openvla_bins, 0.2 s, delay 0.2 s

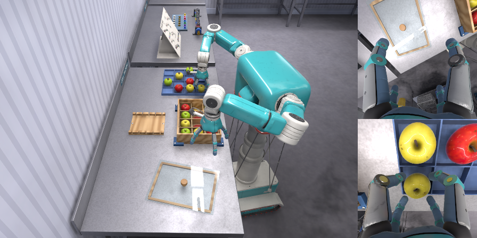R 150 -223 1764, 0 74 67, 71 -47 52, 61, tips 0 -37 123, 37 0 123, 0 37 123, -37 0 123. L 124 82 1061, 0 74 67, -20 -66 73, 126, tips 0 73 123, 73 0 123, 0 -73 123, -73 0 123. Base. Camera 1067, 0 -74 -67

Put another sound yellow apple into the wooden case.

128 128 129 128 128 128 123 128 128 128 128 128 128 128 128 128 128 128 128 128 128 128 128 128 128 255 128 128 128 128 128 128 128 128 128 128 128 128 128 128 128
